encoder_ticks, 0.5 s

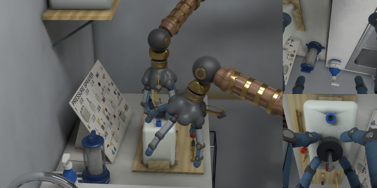R joints -18 81 -114 62 93 -64 99, 585 300 214, 0 0 -100, 95 -30 0, 68, tips 0 -43 179, 43 0 179, 0 44 179, -44 0 179. L joints -49 -51 69 132 44 -81 -10, 403 543 268, 36 4 -93, -91 23 -35, 195, tips 0 110 179, 110 0 179, 0 -110 179, -110 0 179. Torso joints 636. Base. Camera -190 1672 1084, 47 -76 -45, -86 -52 -3
1841,2966,752,2753,3103,1317,3176,68,0,-43,179,43,0,179,0,44,179,-44,0,179,1496,1471,2835,3551,2547,1122,1938,195,0,110,179,110,0,179,0,-110,179,-110,0,179,636,0,0,2048

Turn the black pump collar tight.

1843,2960,762,2750,3094,1310,2565,68,0,-44,179,43,0,179,0,44,179,-44,0,179,1496,1471,2835,3551,2547,1122,1938,195,0,110,179,110,0,179,0,-110,179,-110,0,179,636,0,0,2048
